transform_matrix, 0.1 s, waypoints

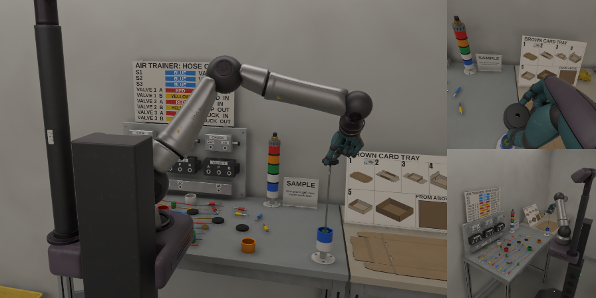R 373 -475 339, 19 38 -91, 89 -45 0, 30, tips 15 14 124, 15 74 125, 7 44 68, -10 41 61, -22 40 55. Base. Camera -801 -381 641, 95 20 -24, 21 -98 1
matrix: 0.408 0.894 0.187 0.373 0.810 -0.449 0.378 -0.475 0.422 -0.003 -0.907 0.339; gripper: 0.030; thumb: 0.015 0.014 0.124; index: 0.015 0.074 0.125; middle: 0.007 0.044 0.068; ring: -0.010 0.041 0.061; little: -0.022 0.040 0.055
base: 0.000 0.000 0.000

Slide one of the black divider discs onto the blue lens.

matrix: 0.409 0.892 0.191 0.373 0.806 -0.451 0.383 -0.475 0.428 -0.003 -0.904 0.323; gripper: 0.015; thumb: 0.016 0.019 0.124; index: 0.015 0.070 0.125; middle: 0.007 0.044 0.069; little: -0.021 0.040 0.055
